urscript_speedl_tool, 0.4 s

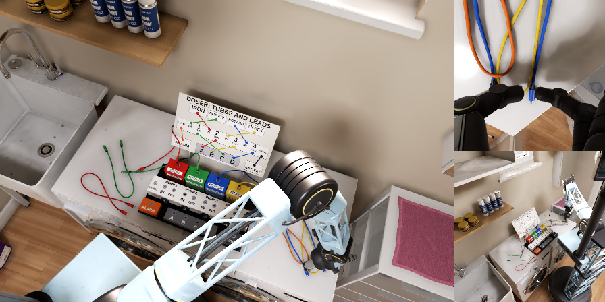R 431 1373 263, 9 100 1, 93 -9 35, 15, tips 0 -20 158, 30 124 157, 0 18 160, -30 125 157. Base. Camera 1401, 4 88 48, 100 -5 0

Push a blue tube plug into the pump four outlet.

speedl(in_tool([0.001, -0.001, 0.017, -0.01, 0.00, 0.00]), a=5)
rq_move(230)
set_thumb([0.000, 0.000, 0.000])
set_index([0.000, 0.000, 0.000])
set_middle([0.000, 0.000, 0.000])
set_ring([0.000, 0.000, 0.000])
set_base([0.000, 0.000, 0.000])
